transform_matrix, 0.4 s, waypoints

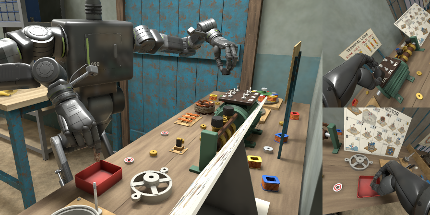R 438 -217 107, 2 27 -96, 100 -9 0, 3, tips 16 34 124, 17 59 125, 7 45 63, -10 42 56, -22 42 51. L 397 362 251, 32 -12 -94, -93 15 -34, 24, tips 14 -27 124, 24 -66 125, 6 -67 125, -10 -43 56, -22 -42 51. Camera 1002 -451 414, -74 60 -32, 63 78 1
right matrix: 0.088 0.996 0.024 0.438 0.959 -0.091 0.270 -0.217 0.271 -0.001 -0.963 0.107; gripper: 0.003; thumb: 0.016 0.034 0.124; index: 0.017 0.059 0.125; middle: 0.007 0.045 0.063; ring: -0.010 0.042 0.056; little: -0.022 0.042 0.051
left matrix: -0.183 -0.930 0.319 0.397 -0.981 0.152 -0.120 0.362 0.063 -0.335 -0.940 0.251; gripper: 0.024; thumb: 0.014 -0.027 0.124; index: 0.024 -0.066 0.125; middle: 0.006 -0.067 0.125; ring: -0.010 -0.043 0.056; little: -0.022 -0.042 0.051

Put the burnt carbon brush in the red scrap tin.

right matrix: 0.088 0.996 0.023 0.444 0.959 -0.091 0.270 -0.218 0.271 -0.001 -0.963 0.067; gripper: 0.000; thumb: 0.018 0.049 0.119; index: 0.019 0.045 0.120; ring: -0.011 0.042 0.057; little: -0.021 0.041 0.052
left matrix: -0.183 -0.930 0.318 0.397 -0.981 0.152 -0.120 0.362 0.063 -0.334 -0.940 0.251; gripper: 0.010; thumb: 0.016 -0.046 0.118; index: 0.022 -0.057 0.122; middle: 0.006 -0.059 0.123; ring: -0.010 -0.043 0.055
